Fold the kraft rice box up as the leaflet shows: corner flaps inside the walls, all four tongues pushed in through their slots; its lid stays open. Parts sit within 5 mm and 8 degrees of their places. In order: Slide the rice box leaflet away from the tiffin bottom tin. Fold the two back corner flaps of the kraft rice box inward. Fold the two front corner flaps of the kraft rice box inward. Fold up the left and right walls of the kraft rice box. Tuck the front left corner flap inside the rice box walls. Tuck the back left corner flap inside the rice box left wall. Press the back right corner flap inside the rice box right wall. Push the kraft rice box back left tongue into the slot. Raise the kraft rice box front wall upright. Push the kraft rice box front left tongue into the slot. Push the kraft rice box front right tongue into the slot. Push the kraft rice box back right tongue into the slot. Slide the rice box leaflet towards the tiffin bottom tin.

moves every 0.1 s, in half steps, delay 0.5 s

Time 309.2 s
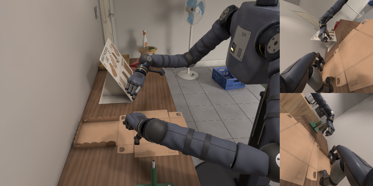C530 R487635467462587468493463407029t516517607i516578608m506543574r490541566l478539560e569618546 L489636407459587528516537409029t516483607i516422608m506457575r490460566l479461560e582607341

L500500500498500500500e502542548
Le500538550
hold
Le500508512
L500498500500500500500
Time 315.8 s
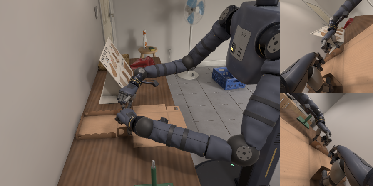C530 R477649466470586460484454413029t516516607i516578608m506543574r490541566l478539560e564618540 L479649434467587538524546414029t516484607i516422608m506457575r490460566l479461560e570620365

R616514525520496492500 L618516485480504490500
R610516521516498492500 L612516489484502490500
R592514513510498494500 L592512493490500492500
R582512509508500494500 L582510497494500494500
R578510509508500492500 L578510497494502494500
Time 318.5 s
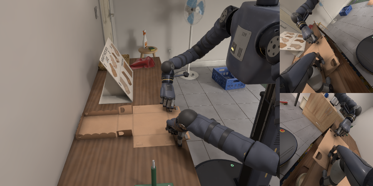C530 R532661481488599495504495400029t516516607i516578608m506543574r490541566l478539560e586613565 L534661424487599504504505400029t516484607i516422608m506457575r490460566l479461560e593613342

R502488494498500528500t500501499 L500488504500500528500
R504484494494500532500 L504484506504502532500
R504480492490498530500t499502499 L504480508508504532500t499498499
R502476490484494518500t499502499 L502476510514506520500
R502474488478492506500 L500474514520508508500t499497498
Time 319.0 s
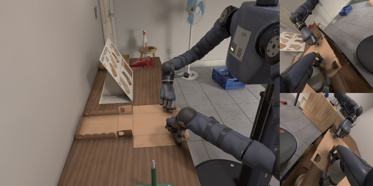C530 R531660479485599494505495400030t517516607i516578608m506543574r490541566l478539560e587613566 L534660426485599504503504400030t516484607i516422608m506457575r490460566l479461560e594613342

R502474482476490496500t499503499 L500474518524508498500
R502474480476490492500t499502499 L500474520526510494500
R502476474474490492500 L498476524526510494500t500498499
R500482472472494492500 L498482526528506494500
R496486470470508492500 L494486528532492494500t501500500
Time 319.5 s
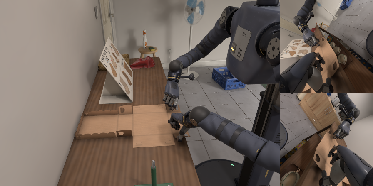C530 R532655478464592485509488401030t517516607i516578608m506543574r490540566l478539560e593611570 L534655427463592512499512401030t516485607i516422608m506457575r490460566l479461560e600610338

R494494470468526488500 L492494530534474492500t501502501
R492498470466544486500t501499500 L490498530534456492500
R490502472468556488500 L486502528532444490500e574548547
R490506472472560488500 L486506526530440490500e601568583
R490508476476560490500t500499500 L488510522524438492500e625576625
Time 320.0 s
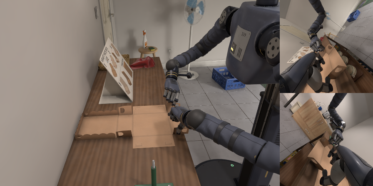C530 R532649472471588463515466407028t515518606i516578608m506543574r490541566l478539560e592611570 L534648434468589534493533406027t515482606i516422608m506456575r490460566l479461560e598609337

R490510484482558490500 L490512514516440490500e633566663
R492514492490554488500 L492514506510446488500e617544677
R494514498496540490500 L494514500504462490500e577518633
R494508502500520494500 L496508498500482496500e532504562
R498494506506488502500 L498494494494512502500e476496450
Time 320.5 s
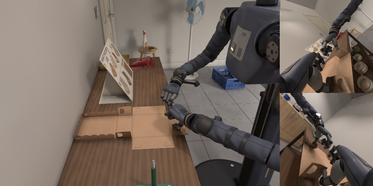C530 R529648462460579452469440427028t516517606i516578608m506543574r490541566l478539560e613624556 L530648443457578544537560430029t516483607i516422608m506456575r490460566l479461560e622625356

R504484512512460508500 L504482490490540508500
R506484522518444508500 L508482480482556506500e385454325
R506490530524440502500e367424643 L510490470474560500500
R508500536530442500500e387426597 L512500468470558498500
R506510536532446500500 L508510464470552496500
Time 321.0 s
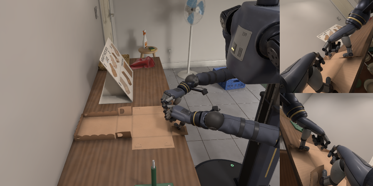C530 R527651461452579461443439446029t516517607i516578608m506543574r490541566l478539560e630632536 L528651443449579534562561450029t516483607i516422608m506456575r490460566l479461560e636630377

R488514532530458496500 L490514466472542492500
R468514532528470490500 L470516464472530486500
R458522546534476486500 L462524450466524482500
R458532562542480486500 L466532436460520482500
R480536562538486490500 L486536438464514488500
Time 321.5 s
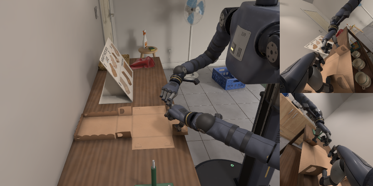C530 R529648467468585458478450416029t516517607i516578608m506543574r490541566l478539560e604618565 L531648438464585539529549418029t516483607i516422608m506456575r490460566l479461560e611617344

R504536550530492496500 L508534448470508494500
R510526530518498500500 L514526472482504498500
R504514510 L506516492
R500508500
hold
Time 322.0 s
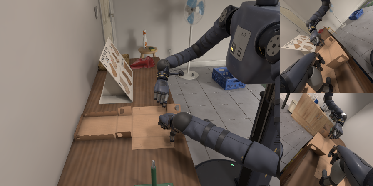C530 R522656482487598484503484401029t516517607i516578608m506543574r490540566l478539560e582610567 L524656422486598515506515401029t516483607i516422608m506456575r490460566l479461560e588608339

hold
R498498498t500499500 L498498500
R498490496 L498490498
R498488488 L494488490
R500492484500502500500 L492492484502502500500
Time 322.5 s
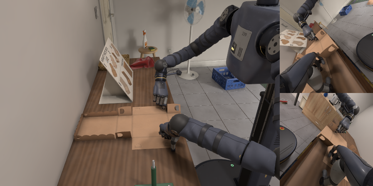C530 R523661488488599495504495400029t516517606i516578608m506543574r490541566l478539560e582609568 L526661417488599504503504400028t516483607i516422608m506456575r490460566l479461560e588607338

R502502484 L494500486
R500508488 L496508490500502500500
R500512494500502500500 L498512494
R500510500 L500512498
R502506500
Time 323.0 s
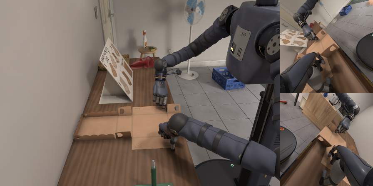C530 R523659486488599495504495400029t516517607i516578608m506543574r490541566l478539560e581609567 L525659415488599505503505400029t516483607i516422608m506456575r490460566l479461560e588606337

hold
L500504502
hold
R500506498i500499500
R500504492 L500504506
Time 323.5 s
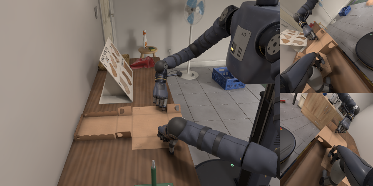C530 R523661484488599495503495400029t516517607i516578608m506543574r490541566l478539560e581610566 L525661413488599505502505400029t516483607i516422608m506456575r490460566l479461560e588606337

R500504484 L500504512
R500504484 L500502516
R500504490498500500500 L500502516
R502504502t501500500i500501500 L500502518
R502504512 L500502522
R500504518 L500504524t501499499
R500504518 L500504522
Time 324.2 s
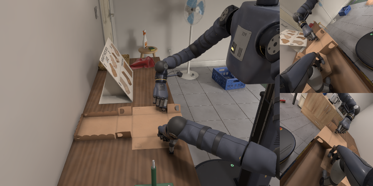C530 R523661482488599495503496400029t516517607i516577607m506543574r490541566l478539560e580611564 L525661414488599504502505400029t516483607i516422608m506456575r490460566l479461560e588607338

R500500510 L502500514t500498499
R500496502500498504500 L502496508500500504500
R502492498498500516500 L502490506500500516500t499498499
R504486496498500528500 L502484504500500528500
R506480494496498532500 L504480506502502534500
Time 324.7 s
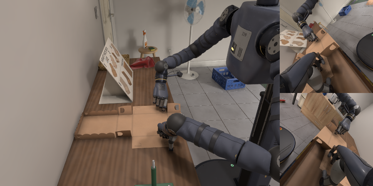C530 R523661484488599495503495400029t516516607i516578607m506543574r490540566l478539560e581610566 L525661418488599504502504400030t516485607i516422608m506456575r490460566l479461560e586609340

R504476492494498530500t499502499 L504476508506502532500
R502472490488496520500 L502472510510504520500
R502468486484494506500 L500468514516506508500
R502466480480492500500t499503499 L500466520520508502500t499498499
R502464476478492500500 L502464526522510500500
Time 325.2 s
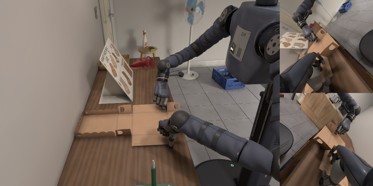C530 R522659485474596494504495400031t517515607i516578607m506543574r490540566l478539560e586609570 L524658420474596504501504400029t517484607i516422608m506456575r490460566l479461560e591608338

R502466470476490498500t499503499 L502464532524510498500
R502468466474490494500 L500470536526510496500
R502474462474490492500 L498476540528510492500
R500478462472494490500 L496478540528506492500
R496486458464512486500 L494484540536486490500
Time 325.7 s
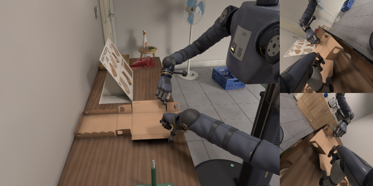C530 R523650482463591481509483402030t516516607i516578607m506543574r490541566l478539560e589606573 L524649423462591517495517402029t516484607i516422608m506456575r490460566l479461560e593605335

R492494456458534482500t501499500 L492492542542466484500t501501500
R492500458460548482500 L490500540542452484500
R490502462464554484500 L488504538538446484500
R492504474470548486500 L490504526530452488500t500501500
R494502488478534490500t500499500 L492502512522466492500t500501500
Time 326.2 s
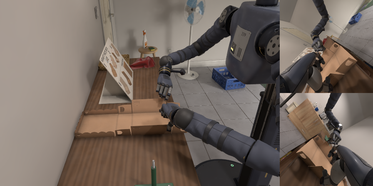C530 R523642472471585456513458410028t515518606i516578607m506543574r490541566l478539560e589612568 L524642434469585542491541409027t515482606i516422608m506456575r490460566l479461560e593610339

R496498506496506492500e498494508 L498498494504494492500
R500498522512478492500 L502498476488522492500
R502502540518458494500 L504502460482542492500
R506506550518446494500 L506506452482554494500
R508510552516446496500 L510508450486554496500
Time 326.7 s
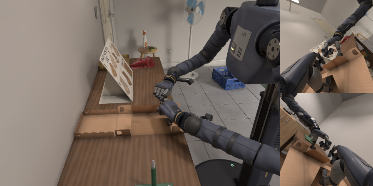C530 R520642462462573443470432433028t516518606i516578607m506543574r490540566l478539560e601621561 L521642444459573554533567434028t516483606i516422608m506456575r490460566l479461560e605619347

R506514552514452498500 L516516448490548498500
R500508550516474496500 L528518450498534498500
R492498540520498490500 L540518456508518496500
R488480510526512488500 L552520474510508496500
R482468478532520488500 L554520492508504498500
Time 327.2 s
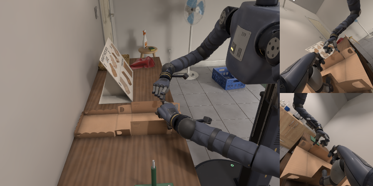C530 R522643471483581444488442419029t516517607i516578607m506543574r490541566l478539560e590613567 L523642435480581555515558420028t516483607i516422608m506456575r490460566l479461560e595612341

R478478446536528490500 L550520508506502496500
R473502422538536492500 L542520518502500492500
R469534414540540490500 L526514520500500492500
R469560420540542488500 L514508518
R482564444528532490500 L506502510500500498500
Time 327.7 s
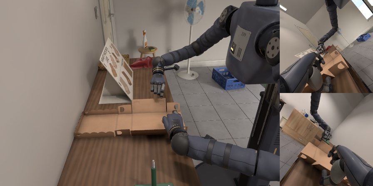C530 R521642479495591459492459409029t516517607i516578607m506543574r490540566l478539560e581606570 L534647425494580560499560420028t516483607i516422608m506456575r490460566l479461560e601611339

R494558472516518494500
R502550490508510498500 L500500502
R504540494
R502524498502502500500
hold
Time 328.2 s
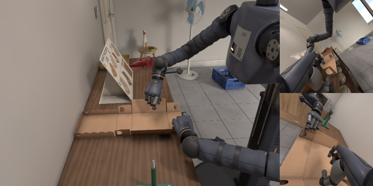C530 R513650461498600496458495409029t516517607i516578607m506543574r490541566l478539560e564612551 L542651429499579561502561421028t516483607i516422608m506456575r490460566l479461560e604612339

hold
hold
R500504498 L496498508500502500500
R498508496 L492500518500504500500
R496510496500502500500 L494502528496502500500
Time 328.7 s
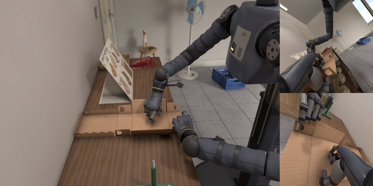C530 R513660458500600502452502412029t516517607i516578607m506543574r490541566l478539560e565615547 L542651429499579561502561421028t516483607i516422608m506456575r490460566l479461560e604612339

R496510496 L498502534492500500500
R498508500500502498500 L500502538486500500500
R500508500i499502501 L498502538482500500500
Rt500499500 L496502534486500500500
R500508500500500500500i499502502 L498500526492500500500
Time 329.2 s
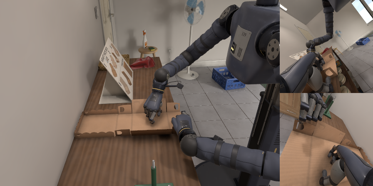C530 R513661458500600502452502412028t516517607i516577607m506543574r490541566l478539560e565616546 L541651432500579561501561421028t516483607i516422608m506456575r490460566l479461560e602614341

L500492516
L498486506
Ri499503502 L492484500
Rt500499500 L488484500
Ri499504502 L482480500
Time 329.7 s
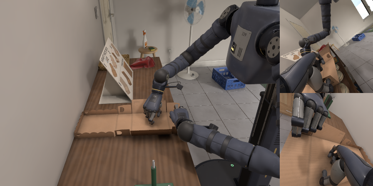C530 R513661457501600501451502413028t516517606i516576606m506543574r490541566l478539560e565616545 L541652440500586551500551414028t516483607i516422608m506456575r490460566l479461560e596615343

L476478500
L470480498
Ri499505502 L466484498
L464488500
L464492500t499501500e472496508
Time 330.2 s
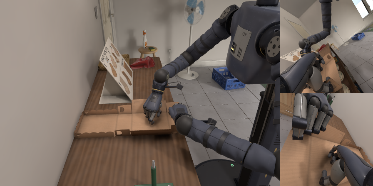C530 R513661457500600501451501413028t516517607i516576607m506543574r490541566l478539560e565616546 L540649443500587550500550413029t516483607i516422608m506456575r490460566l479461560e593615344

Ri499505502 L464498500
L466502500
L470506500
Ri499505502 L474508498
Ri499506503 L482508498
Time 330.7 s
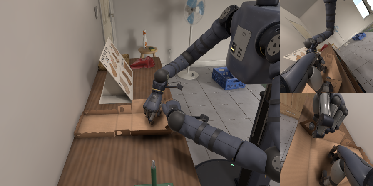C530 R513661457500600501451501413029t516516607i516576607m506543574r490541566l478539560e565616546 L531644443500587550500550413029t516483607i516422608m506456575r490460566l479461560e586614346

L490506500
L508498500
R500510502 L528492500t500499500
L546496496
Rt501500500 L554502490
